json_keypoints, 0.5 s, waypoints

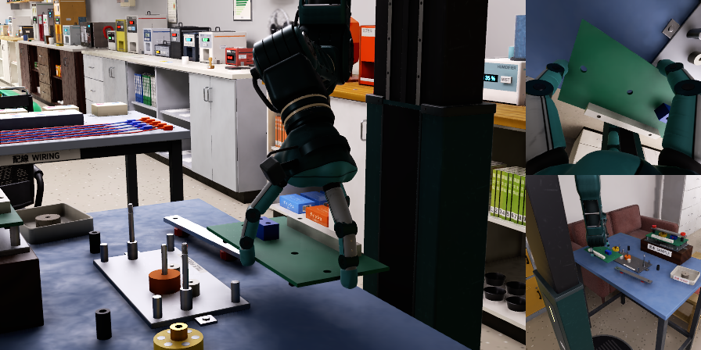R 281 321 919, 1 0 -100, 5 -100 0, 137, tips 0 -77 153, 67 39 153, -65 38 153. Base. Camera 681 1061 1202, -40 -89 -21, -91 41 -1
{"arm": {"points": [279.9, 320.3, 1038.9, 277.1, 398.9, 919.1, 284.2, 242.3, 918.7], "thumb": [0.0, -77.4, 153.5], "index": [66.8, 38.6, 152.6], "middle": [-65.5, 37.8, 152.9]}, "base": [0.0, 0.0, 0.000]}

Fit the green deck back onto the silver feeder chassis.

{"arm": {"points": [387.0, 214.0, 1093.1, 384.2, 284.3, 972.9, 390.7, 142.7, 973.4], "thumb": [0.0, -64.3, 155.8], "index": [31.8, 21.6, 154.7], "middle": [-32.5, 20.8, 154.9]}, "base": [0.1, 0.0, 0.000]}
